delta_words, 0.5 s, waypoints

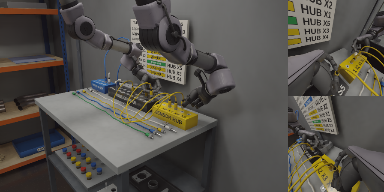R 162 349 916, -71 68 15, 34 14 93, 3, tips 14 33 108, 22 55 110, 5 45 63, -12 43 56, -28 40 51. L 39 347 1060, 5 70 -71, -97 -13 -19, 2, tips 14 -33 108, 22 -55 110, 5 -45 63, -12 -43 56, -28 -41 51. Base. Camera 1309, 0 32 95, 100 -1 0

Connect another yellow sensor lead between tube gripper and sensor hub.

R down 11 tipaway 0 close 3t502506498i499493495m500500500r500500500l500499501 L down 11 near 1 tipaway 1 close 2t503486494i499514491m500500500r500500500l500500500
